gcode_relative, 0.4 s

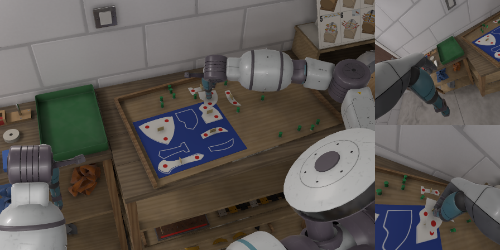R 892 -109 95, 0 -1 -100, 85 -53 1, 0, tips 21 48 153, 25 64 155, 9 55 79. L 562 563 310, 0 0 -100, -100 0 0, 119, tips 21 14 152, 30 -130 154, 6 -130 154. Base. Camera -179 544 1221, 61 -32 -72, -45 -89 1

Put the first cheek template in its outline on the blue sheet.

T1 G91 G1 X-13.1 Y79.4 Z-24.6 A-0.1 B0.1 C13.9 S0.0
